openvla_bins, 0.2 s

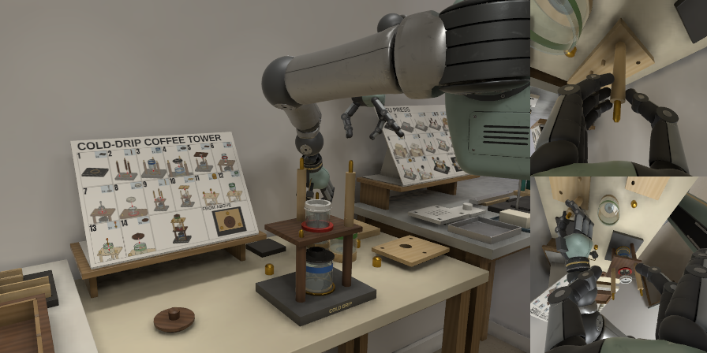R 267 -120 1113, -21 97 -12, 81 10 -57, 50, tips 0 -35 145, 23 101 131, 0 33 147, -23 103 129. L 158 82 1235, 17 75 63, -95 -5 31, 19, tips 0 18 144, 23 -15 146, 0 -18 147, -23 -15 146. Base. Camera 466, -1 -98 -20

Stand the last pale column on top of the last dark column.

128 128 128 128 128 128 102 128 128 128 128 128 128 128 128 128 128 128 128 128 118 126 128 128 128 7 128 127 128 128 129 128 128 131 127 128 130 128 128 128 128
